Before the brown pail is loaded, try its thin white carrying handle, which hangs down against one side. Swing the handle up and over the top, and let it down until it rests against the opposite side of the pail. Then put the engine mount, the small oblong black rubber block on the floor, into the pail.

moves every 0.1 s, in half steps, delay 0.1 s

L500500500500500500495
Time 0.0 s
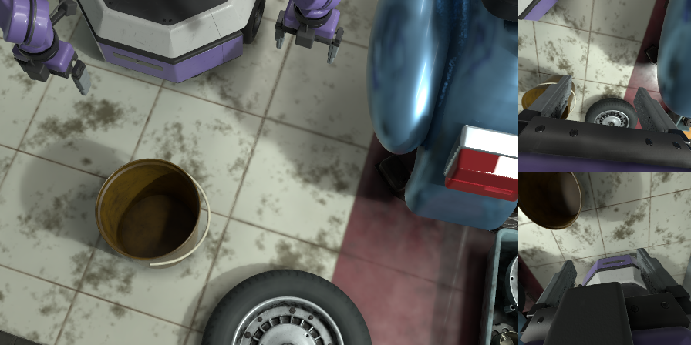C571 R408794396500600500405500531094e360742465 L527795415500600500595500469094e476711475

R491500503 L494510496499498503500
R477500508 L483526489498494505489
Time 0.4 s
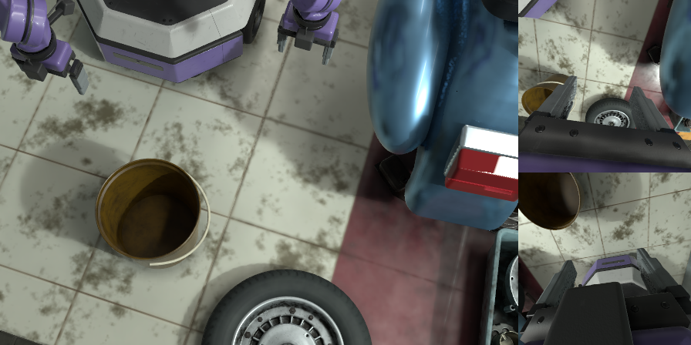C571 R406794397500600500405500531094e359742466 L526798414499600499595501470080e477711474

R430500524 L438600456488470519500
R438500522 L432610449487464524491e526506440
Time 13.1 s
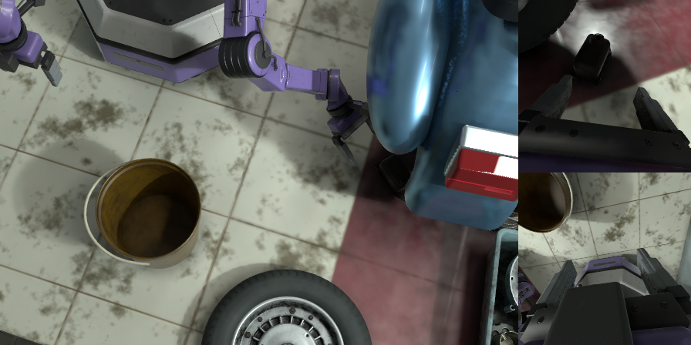C571 R394794401500600500405500531094e349741472 L578907402552564444427500432093e497806418

hold
hold
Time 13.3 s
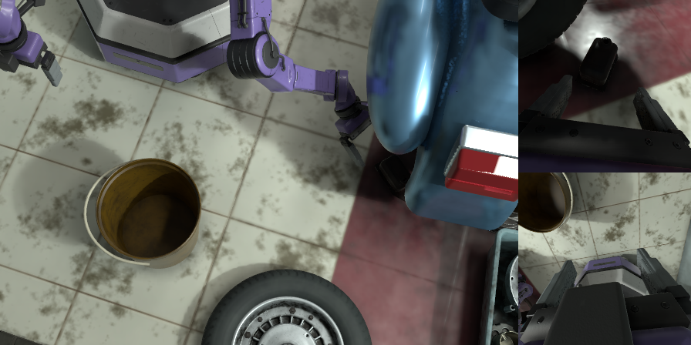C571 R394794401500600500405500531094e349741472 L582909403552564444427500432093e501809419

hold
hold
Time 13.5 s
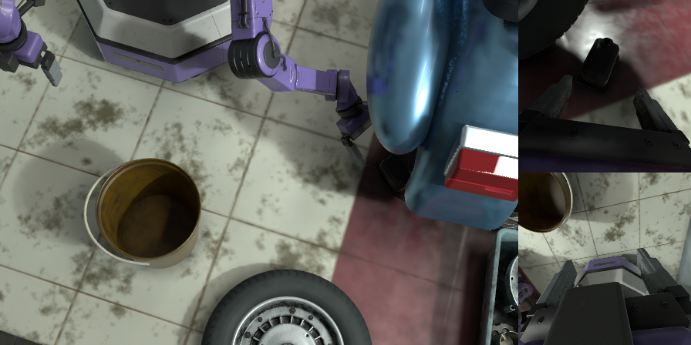C571 R394794401500600500405500531094e349741472 L583909403552564444427500432093e502809419

L516510499500502500500
L534522495500506500500
L550540485500508500500
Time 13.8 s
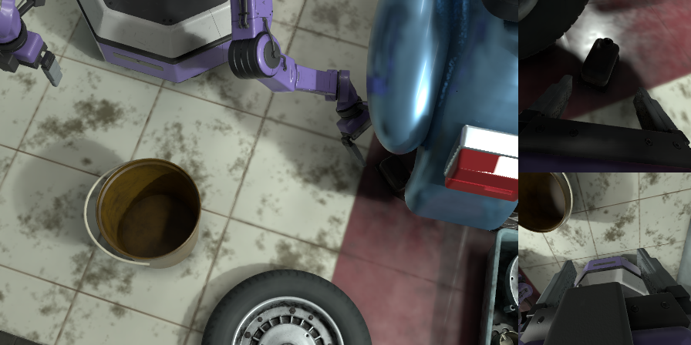C571 R394794401500600500405500531094e349741472 L583909403552564444427500432093e502809419

L553550471500510500500
L546546467
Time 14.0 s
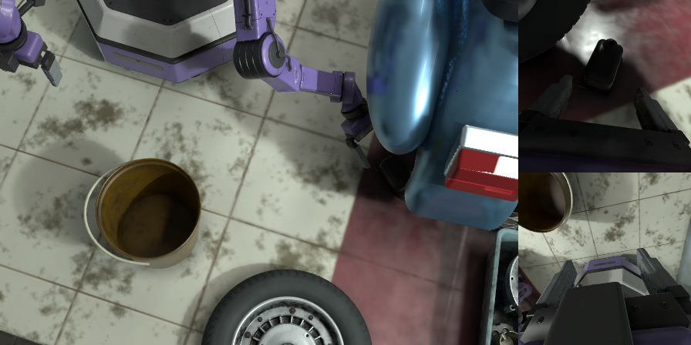C571 R394794401500600500405500531094e349741472 L587912402551564443425500434093e506813421

L534536471
L521522480
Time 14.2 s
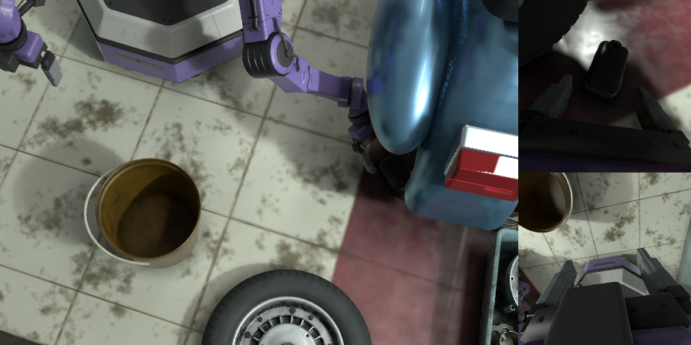C571 R394794401500600500405500531094e349741472 L591916399550564441423500436093e510817424

L511514488
hold
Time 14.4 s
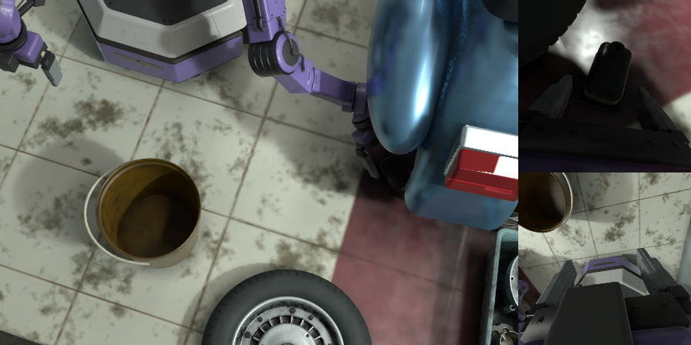C571 R394794401500600500405500531094e349741472 L593918397549564441423500436093e513818425

hold
hold
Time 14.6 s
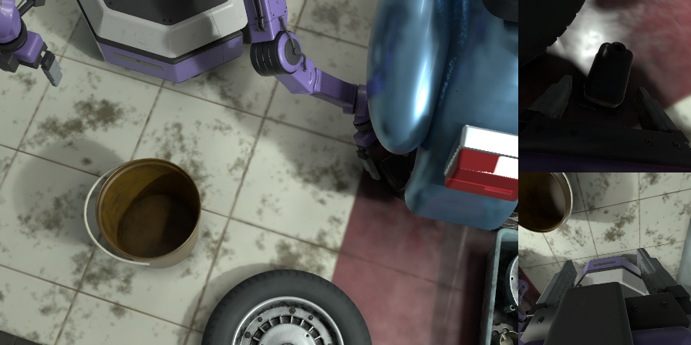C571 R394794401500600500405500531094e349741472 L594919397549564441423500436093e514819426

L499500498500500500460
L499500498500500500460
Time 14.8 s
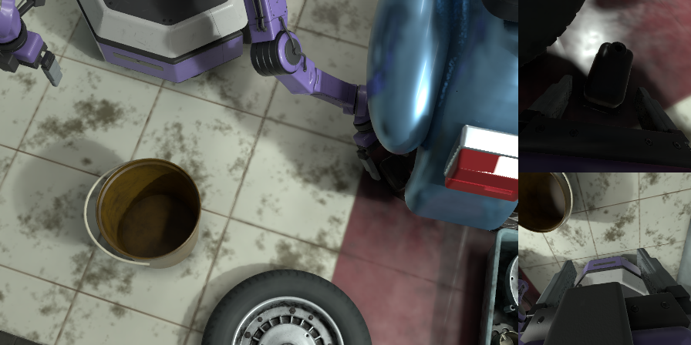C571 R394794401500600500405500531094e349741472 L594919397549564441423500436093e514819426

L500500500500500500460
L500500500500500500490
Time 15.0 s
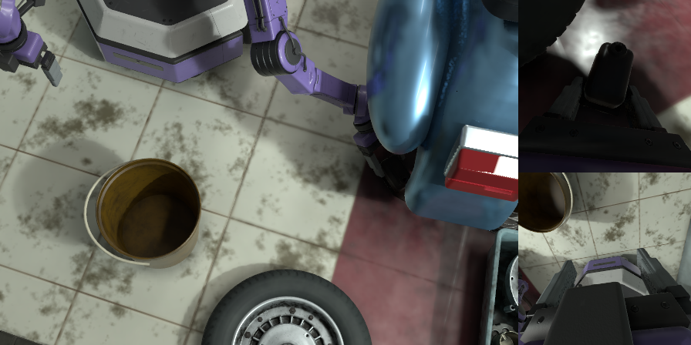C571 R394794401500600500405500531094e349741472 L594919397549564441423500436060e514819426

L498500501500500500490
L482498504500500500490
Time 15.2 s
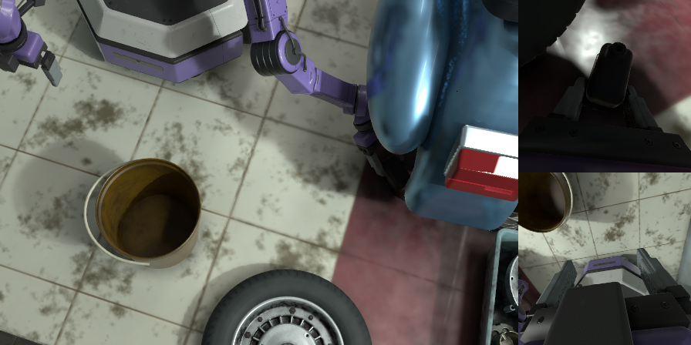C571 R394794401500600500405500531094e349741472 L594919397549564441423500436057e514819426

L463496509500500500490
L431492515e449480480
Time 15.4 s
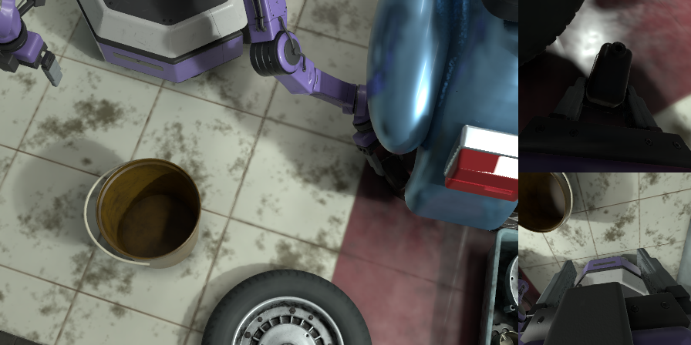C571 R394794401500600500405500531094e349741472 L593919397549564441423500436056e513819426

L408490521
L386488527
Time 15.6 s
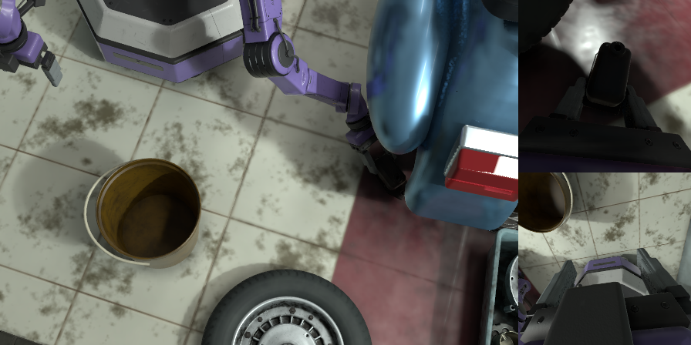C571 R394794401500600500405500531094e349741472 L587919398549564441423500436055e510818424

L375490530
L369494531
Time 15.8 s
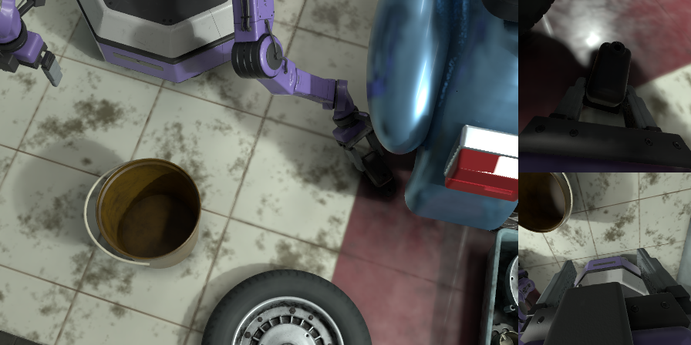C571 R394794401500600500405500531094e349741472 L578918400549565441423500436055e504816422

L369498531e408480498
L373502529
